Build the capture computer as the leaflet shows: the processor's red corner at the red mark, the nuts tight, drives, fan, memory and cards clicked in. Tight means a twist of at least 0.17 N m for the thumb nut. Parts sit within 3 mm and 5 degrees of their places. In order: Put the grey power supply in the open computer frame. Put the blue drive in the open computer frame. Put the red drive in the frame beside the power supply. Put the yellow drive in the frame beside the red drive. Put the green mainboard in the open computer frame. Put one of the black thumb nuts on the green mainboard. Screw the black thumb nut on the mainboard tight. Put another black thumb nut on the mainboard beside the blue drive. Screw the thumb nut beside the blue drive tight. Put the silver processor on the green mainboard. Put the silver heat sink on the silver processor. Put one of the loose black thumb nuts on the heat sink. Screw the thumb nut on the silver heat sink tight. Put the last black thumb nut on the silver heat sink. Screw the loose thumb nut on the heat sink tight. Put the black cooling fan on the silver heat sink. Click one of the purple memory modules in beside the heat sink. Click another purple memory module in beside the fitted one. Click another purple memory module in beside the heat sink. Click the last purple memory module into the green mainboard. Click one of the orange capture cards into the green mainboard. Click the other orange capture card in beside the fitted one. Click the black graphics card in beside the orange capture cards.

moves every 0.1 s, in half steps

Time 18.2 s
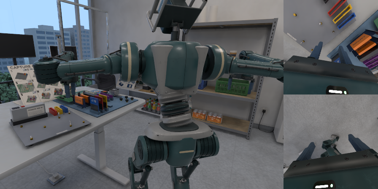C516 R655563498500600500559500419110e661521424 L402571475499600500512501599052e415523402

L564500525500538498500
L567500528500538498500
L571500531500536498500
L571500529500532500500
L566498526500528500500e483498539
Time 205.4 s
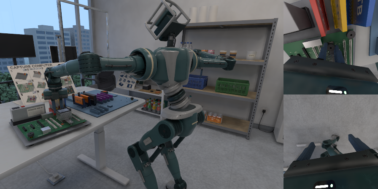C516 R620564615500600500592500460110e662525555 L387590461501600500596499528022e448518420

L500500502501616502500
L500500502501616502500
L500500502501616502500
L500500502501616502500
L500500502501616502500
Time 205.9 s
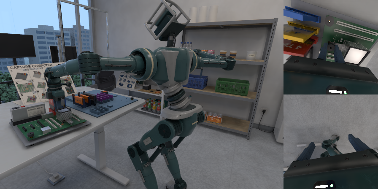C516 R620564616500600500592500460110e662525555 L387590461501600500569499427022e447518420

L500500502501614504500e503504497
L500500502501614504500
L500500502501616502500
L500500502501608502500
L500500502502566500500
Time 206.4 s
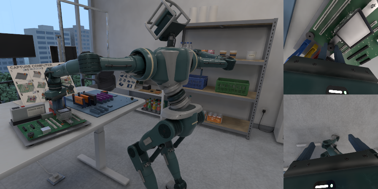C516 R620564616500600500592500460110e662525556 L387590461500600500474500403022e448518420

L500500500502524500500
hold
hold
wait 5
L500500500502452500510
L500500500502404499506
